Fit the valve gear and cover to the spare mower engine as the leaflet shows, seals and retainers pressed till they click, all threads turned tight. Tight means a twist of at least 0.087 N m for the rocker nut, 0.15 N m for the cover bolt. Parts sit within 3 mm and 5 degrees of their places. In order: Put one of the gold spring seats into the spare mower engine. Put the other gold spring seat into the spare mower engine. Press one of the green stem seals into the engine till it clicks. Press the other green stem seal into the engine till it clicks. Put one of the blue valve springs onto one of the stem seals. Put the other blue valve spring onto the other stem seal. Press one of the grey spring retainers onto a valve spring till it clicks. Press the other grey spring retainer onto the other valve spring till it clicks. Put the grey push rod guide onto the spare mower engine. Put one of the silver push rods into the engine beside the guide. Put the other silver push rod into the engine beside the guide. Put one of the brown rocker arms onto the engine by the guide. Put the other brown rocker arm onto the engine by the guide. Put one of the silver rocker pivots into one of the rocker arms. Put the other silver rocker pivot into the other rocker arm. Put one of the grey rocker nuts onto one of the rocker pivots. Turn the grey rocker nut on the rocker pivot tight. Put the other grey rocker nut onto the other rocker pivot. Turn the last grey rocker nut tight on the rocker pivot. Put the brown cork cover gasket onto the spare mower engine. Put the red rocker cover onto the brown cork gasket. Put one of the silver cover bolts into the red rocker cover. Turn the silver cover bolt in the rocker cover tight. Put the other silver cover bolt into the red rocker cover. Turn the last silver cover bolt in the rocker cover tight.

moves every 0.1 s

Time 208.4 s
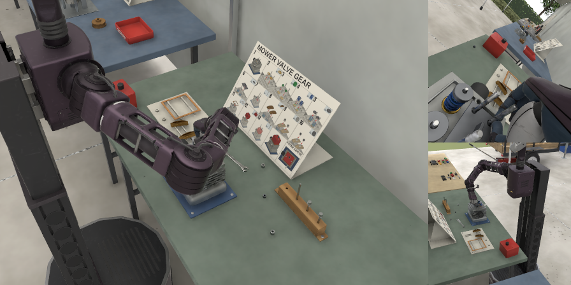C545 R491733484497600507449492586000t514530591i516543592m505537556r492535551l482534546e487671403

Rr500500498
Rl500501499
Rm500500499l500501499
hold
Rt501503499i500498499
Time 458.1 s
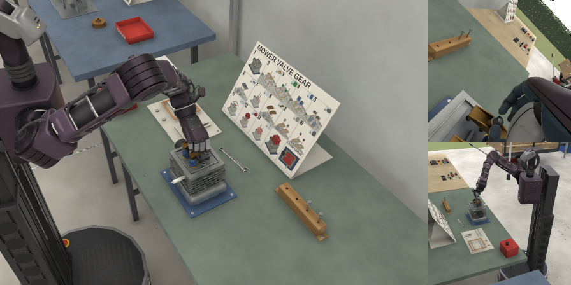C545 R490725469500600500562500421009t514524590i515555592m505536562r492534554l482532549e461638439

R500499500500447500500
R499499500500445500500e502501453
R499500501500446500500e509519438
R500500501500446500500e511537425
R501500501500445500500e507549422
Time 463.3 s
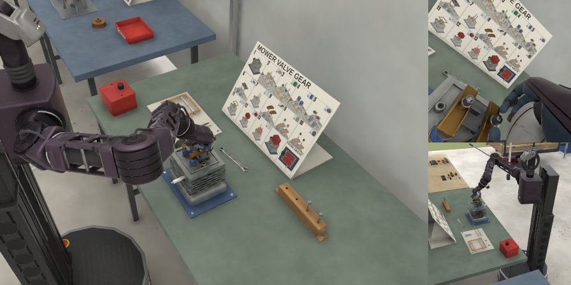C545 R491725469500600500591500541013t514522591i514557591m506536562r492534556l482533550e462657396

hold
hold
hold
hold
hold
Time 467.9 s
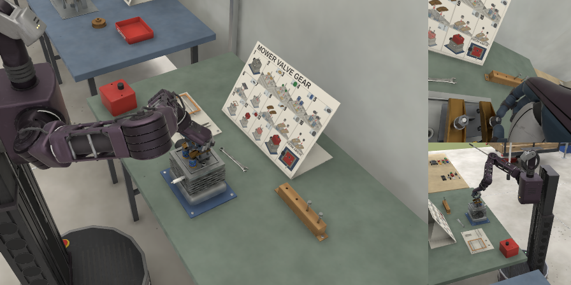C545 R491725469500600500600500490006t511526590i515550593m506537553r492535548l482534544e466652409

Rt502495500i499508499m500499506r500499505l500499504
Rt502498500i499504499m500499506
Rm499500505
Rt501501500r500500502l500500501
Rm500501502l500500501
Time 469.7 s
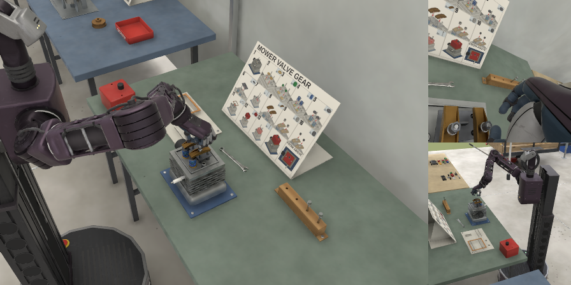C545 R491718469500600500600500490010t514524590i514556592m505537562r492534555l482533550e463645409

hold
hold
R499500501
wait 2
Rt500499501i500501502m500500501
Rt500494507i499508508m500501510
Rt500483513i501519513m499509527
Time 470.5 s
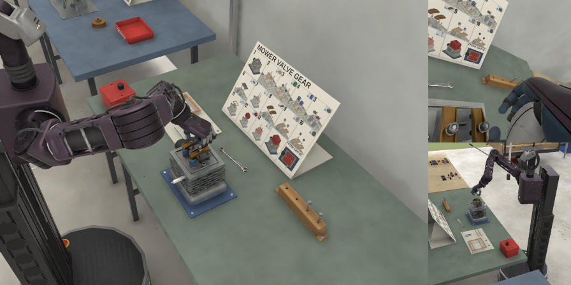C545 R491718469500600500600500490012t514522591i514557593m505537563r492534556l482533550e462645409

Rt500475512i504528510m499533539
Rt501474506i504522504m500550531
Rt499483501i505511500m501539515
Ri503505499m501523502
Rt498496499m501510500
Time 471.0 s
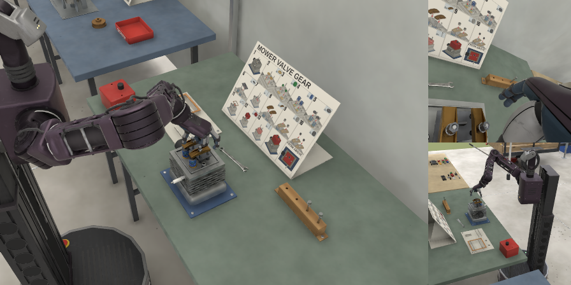C545 R491718469500600500600500490081t514491604i519587605m505584605r492534556l482533550e462645409

hold
hold
hold
R499493501
R499487501
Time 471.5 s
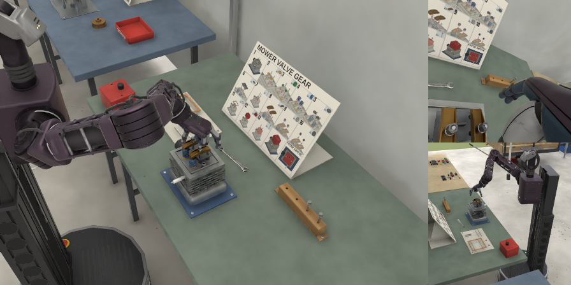C545 R491716469500600500600500490081t513489603i520589604m505590605r492534556l482533550e462645409

R499481501e491485499
R499479501e488479501
R499484501e490483502
hold
hold
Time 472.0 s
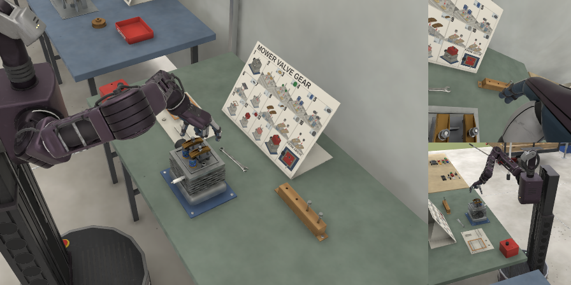C545 R491710469500600500600500490081t513489603i520589604m505590605r492534556l482533550e458638409

hold
hold
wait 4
B501500504
B506501516
R499500502 B513501535
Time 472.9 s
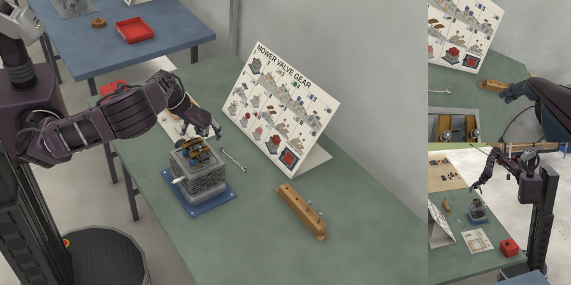C545 R491709471500600500600500492081t513489603i520589604m505590605r492534556l482533550e460638411

B519502551
B522503560
B522504561
R499499501 B519503554
B514502540
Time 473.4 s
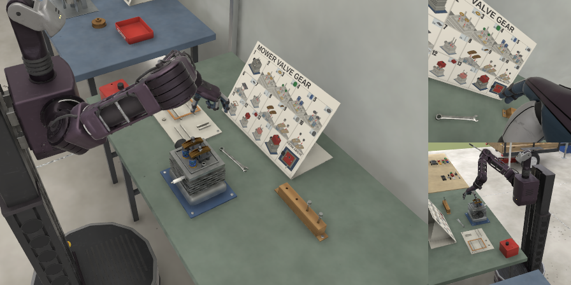C545 R497710501499600500599501512081t513489603i520589604m505590605r492534556l482533550e478638435

B508501522
hold
hold
hold
hold
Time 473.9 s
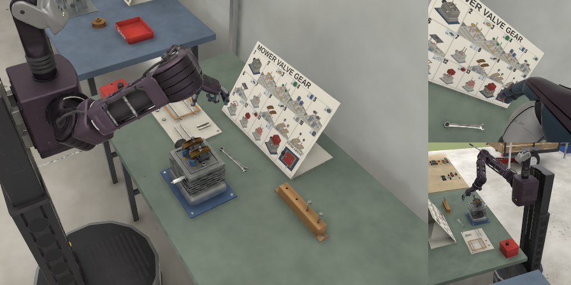C545 R497709506500600500599500516081t513489603i520589604m505590605r492534556l482533550e481638440

hold
hold
hold
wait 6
R497504509500499500500t500507501i500495501m500495500
R496510519500498500500t500517501i500485501m500488500
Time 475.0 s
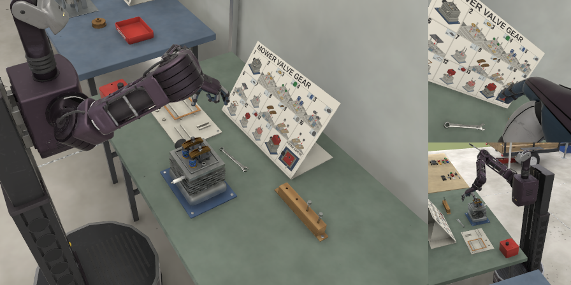C545 R497710507500600500599500516081t513491603i520588604m505589605r492534556l482533550e481638441

R494519532500496500500t500516501i500485501m500488500
R493526542500493500500t500514500i500488500m500488500
R491531548500491500500t500513500i500489500m500488500e504518548
R491534549500490499500t500514500i500488500m500488500e502522549
R490536550501490499500t500513500i500488500m500488500
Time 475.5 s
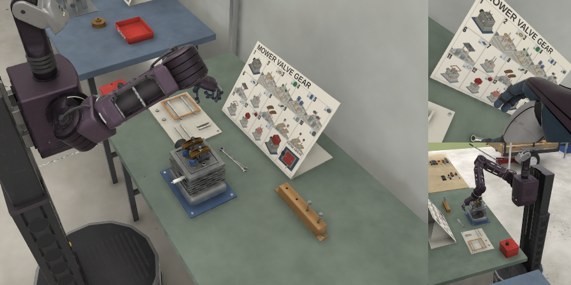C545 R494723526499600499596501527041t513514604i520566605m505569605r492534556l482533550e483646461

R491537551501490499500t500509500i500489500m500488500e504540542
R491537550501490500500t500502500i500495500m500490500e504548538
R491538550501490500500t500502500i500496500m500495500e501551535
R491538548501491499500t500503499i500497499m500498499e494546535
R491538545501491499500t501515496i499491498m500494498r500500498l500500498e491548532
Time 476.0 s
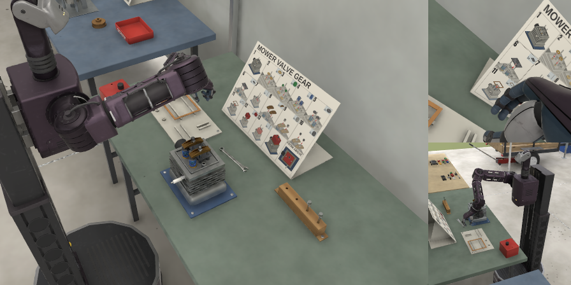C545 R490741550499600499591501542021t513523604i520555605m505557605r492534556l482533550e483667481

R492535539501492499500t500504499i500497499m500497499r500501500l500500499e489542527
R495531531501493499500t501511497i499494499m500493498r500501498l500500498e489535521
R496524521t499493502i501505501m500502501r500500501l500500501
R497517513e494524508
R499510506i501505501e498519502
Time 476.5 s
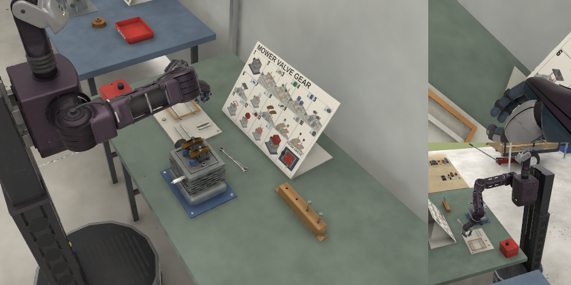C545 R487755563500600500586500550010t513530603i519552605m505552604r492534555l482533549e478683491

R500504502500500500500
hold
hold
hold
R496505504e497509503
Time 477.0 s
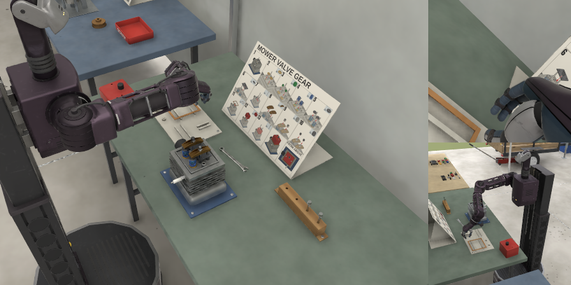C545 R487756565500600500586500550019t512524604i520555605m505555605r492534555l482533550e478686491

R494510508e494519506
R493515509500499500500e493524505
R495516506e494524503
R497515503e495520501
R498511501e497516499
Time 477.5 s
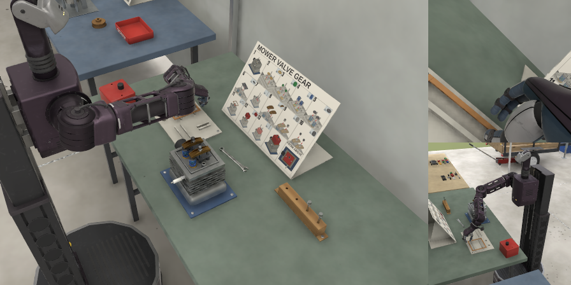C545 R485763568500600499586501551019t512524604i520555605m505555605r492534555l482533550e475695492

R499508501e498512498
R499506500e499510497
R499504500501500499500e499509498
R499502500e499508498
hold
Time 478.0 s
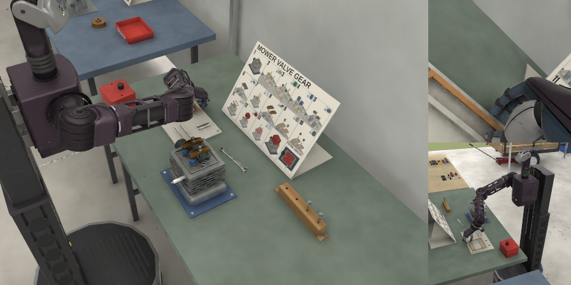C545 R485766568500600500586499551018t512524604i520555605m505555605r492534555l482533550e474700491

R499501500500500500500
hold
Rt500504500i500495500m500496500
hold
Rt500504500i500495500m500495500
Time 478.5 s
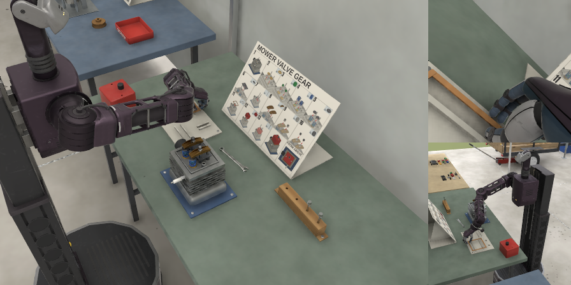C545 R485766568500600500586500551013t512527604i520552605m505552605r492534555l482533550e474701491

Rt500504500i500495500m500495500
Ri500495500m500495500
Rt500503500i500495500m500495500
Rt500499500i500495500m500495500
Rt501504499i499498499m500499499
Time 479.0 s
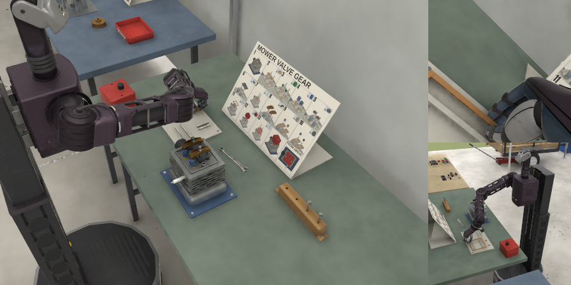C545 R485766568500600500586500551006t512528605i521545606m506546606r492534555l482533550e474701491

Rt501510497i499497498m499498498r500500498l501500498
Rt501512496
R499499500t501511497i499496499m500496499r500500497
R499497500t501509497m500495498l501500498
R499494500t501508498i498494498r500500498e501502498
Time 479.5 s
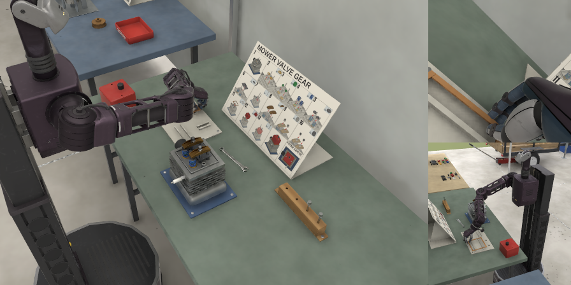C545 R485766568500600500586500551004t513531604i520547606m505547606r492534552l483533547e474701491

R499492499r500500498l500500498e502503496
R499490499e502503497
R499487499i499496498r500500498l500500498e503498498
R499485500e504492498
R499489500t501510497r500500498l500501498e503493499
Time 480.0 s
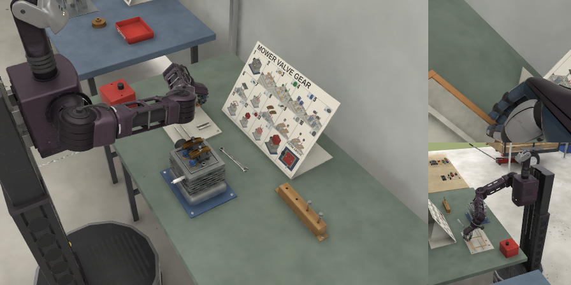C545 R485760568500600500586499551004t512530605i519546605m505546605r492533550l482533545e475700490

hold
hold
Rt501509497m500496498r500501499l500501499
hold
R500494496
R501485489
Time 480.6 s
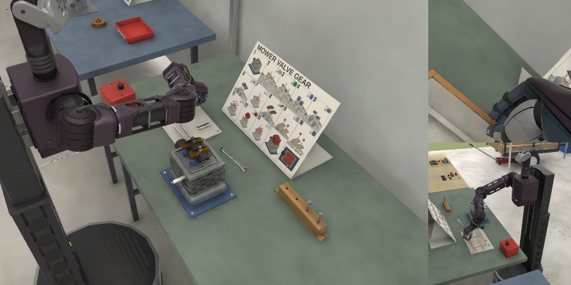C545 R485759567500600500586500551004t512530604i519546605m506546605r492534548l482535543e476699489

R504475478r500501499e519480479
R506469466501499500500e525465472
R508466457e527454464
R508466453501499500500
R508466451
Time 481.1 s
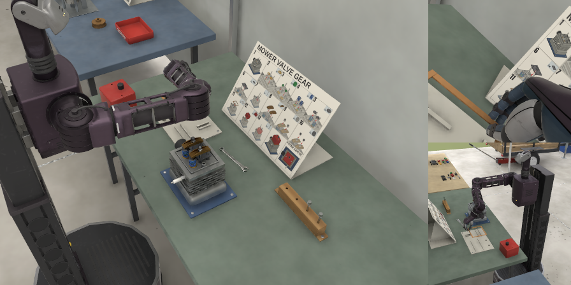C545 R488745551501600502585498552004t512530604i519546605m506546605r492535547l482535543e487684475

R509467451501500500500e513451456
R509469450501500500500e509452454
R509469450501499500500e506463449
R508470449501499501500e504480442
R509471449501499500500e500482440
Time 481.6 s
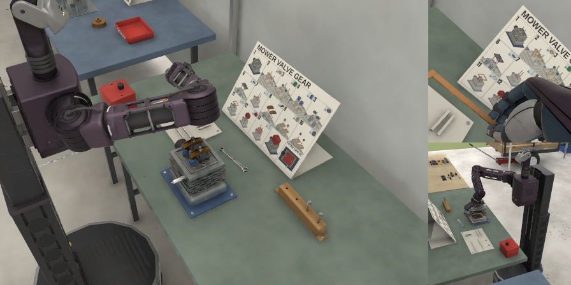C545 R493730527501600505585496553004t512530604i519546605m506546605r492535547l482535543e492667450

R509472449501499500500
R509473448502499500500
R509474448502499500500
R510476447501499500500
R510478447501499499500t500509497i500496499r499501499
